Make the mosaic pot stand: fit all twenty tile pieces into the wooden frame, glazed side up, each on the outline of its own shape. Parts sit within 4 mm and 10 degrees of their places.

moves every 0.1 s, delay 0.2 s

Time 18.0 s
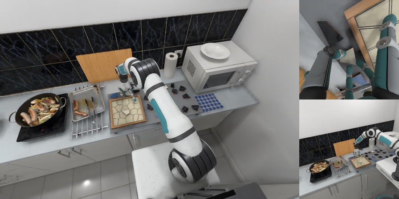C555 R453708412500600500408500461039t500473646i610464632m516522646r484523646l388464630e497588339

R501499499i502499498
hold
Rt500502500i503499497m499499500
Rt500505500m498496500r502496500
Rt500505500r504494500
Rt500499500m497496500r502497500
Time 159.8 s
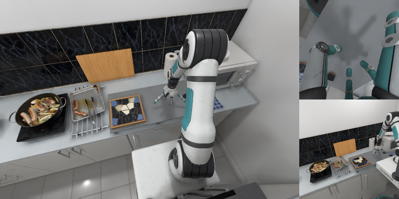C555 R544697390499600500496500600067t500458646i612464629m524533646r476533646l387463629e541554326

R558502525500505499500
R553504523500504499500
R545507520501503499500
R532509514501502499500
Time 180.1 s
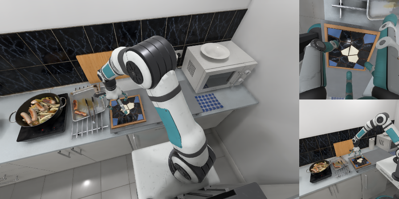C555 R445675366500600500553500585095t500445647i609465633m532545647r467545646l391464632e501550307

hold
hold
hold
hold
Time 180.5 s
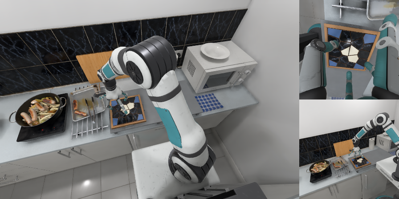C555 R445675366500600500553500585095t500445647i609465633m532545647r467545646l391464632e501550307

done
